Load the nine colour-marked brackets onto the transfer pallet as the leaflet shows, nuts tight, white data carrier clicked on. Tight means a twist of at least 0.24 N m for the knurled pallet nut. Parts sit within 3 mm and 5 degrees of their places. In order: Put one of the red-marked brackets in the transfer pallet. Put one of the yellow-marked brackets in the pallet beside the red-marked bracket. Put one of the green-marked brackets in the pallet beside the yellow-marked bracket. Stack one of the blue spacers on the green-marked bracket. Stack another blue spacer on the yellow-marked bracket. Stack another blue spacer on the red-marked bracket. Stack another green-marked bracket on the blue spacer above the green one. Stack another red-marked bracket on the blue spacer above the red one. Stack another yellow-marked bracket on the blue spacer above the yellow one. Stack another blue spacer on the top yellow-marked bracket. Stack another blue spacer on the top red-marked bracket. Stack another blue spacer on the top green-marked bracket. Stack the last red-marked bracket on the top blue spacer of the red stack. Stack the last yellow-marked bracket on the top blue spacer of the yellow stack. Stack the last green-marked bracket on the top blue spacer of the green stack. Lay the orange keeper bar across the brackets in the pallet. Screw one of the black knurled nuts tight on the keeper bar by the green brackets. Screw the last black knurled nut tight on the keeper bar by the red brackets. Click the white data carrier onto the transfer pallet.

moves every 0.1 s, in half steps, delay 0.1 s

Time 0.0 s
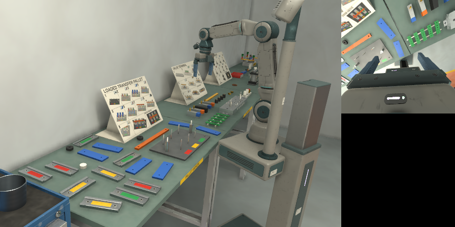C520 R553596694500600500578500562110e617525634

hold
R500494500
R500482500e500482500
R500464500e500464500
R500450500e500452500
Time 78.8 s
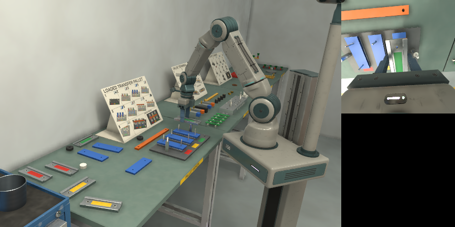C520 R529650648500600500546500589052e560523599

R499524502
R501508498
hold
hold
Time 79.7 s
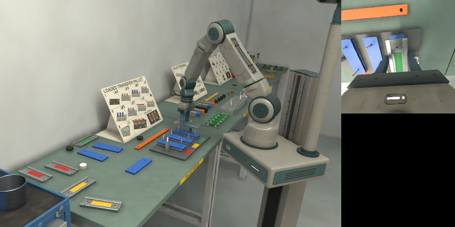C520 R529656649500600501547499588052e557527603

R500510500
R500510500
R501510498
R498510499
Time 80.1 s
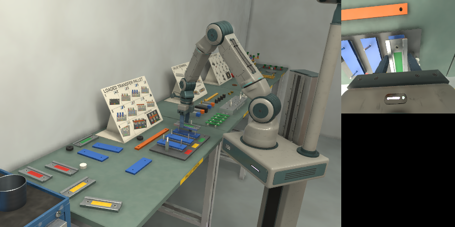C520 R529658649500600501547499588052e556528604

R498510499
R500510500
R500510500
R500510500
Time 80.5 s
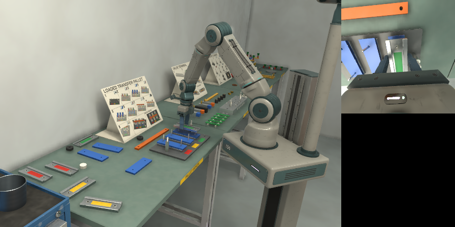C520 R529660649500600501547499588052e555529605

R500510500
R500510500
R500510500
R498510499
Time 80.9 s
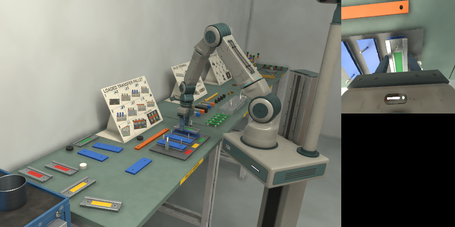C520 R529662649500600501547499588052e554530606

R498510499
R498510499
R498512499
R498512499
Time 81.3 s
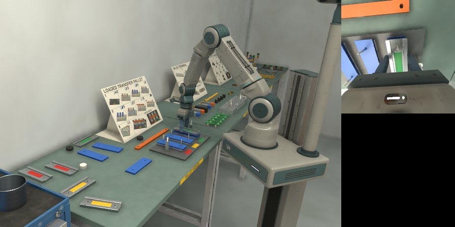C520 R529664649500600501547499588052e553532607

R498508499
hold
hold
R498502499500500500510
hold
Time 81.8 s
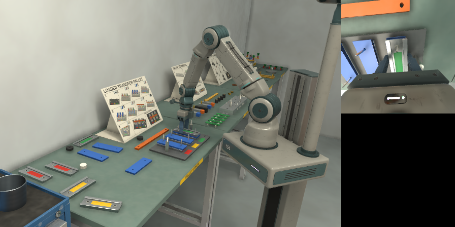C520 R529666649500600501547499588052e553533608

R500500500
hold
R502496501
R498476499
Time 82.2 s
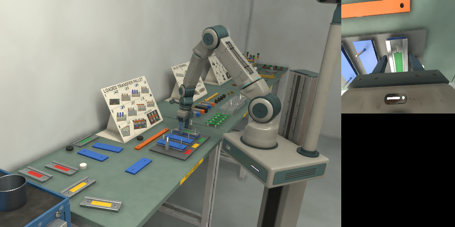C520 R529666649500600501547499588062e553533608

R492452494
R472432479
R447430465500502500504
R421444452500504500500
